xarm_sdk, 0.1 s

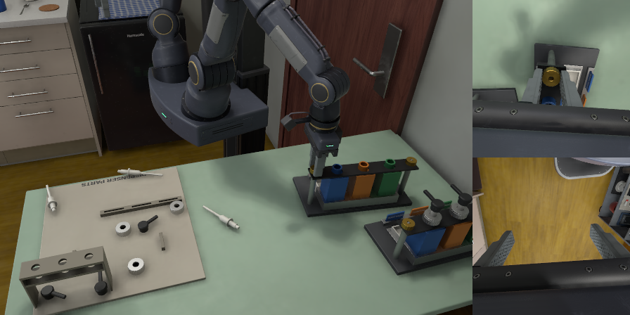R 251 -279 305, 0 0 -100, 0 100 0, 110. L -29 608 136, 0 1 -100, -33 -94 -1, 25. Base. Camera 510 1196 775, -37 -69 -62, -88 47 1
right.set_servo_cartesian([250.5, -278.8, 305.1, -180.0, 0.0, 180.0])
right.set_gripper_position(850)
left.set_servo_cartesian([-29.2, 608.3, 135.7, -179.7, 0.0, -19.2])
left.set_gripper_position(192)
base.move(0.0, 0.0, 0.0)

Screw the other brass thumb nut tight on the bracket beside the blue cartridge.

right.set_servo_cartesian([250.4, -279.0, 305.2, -180.0, 0.0, 180.0])
left.set_servo_cartesian([-28.7, 607.7, 136.0, -179.7, 0.0, -21.2])
left.set_gripper_position(149)
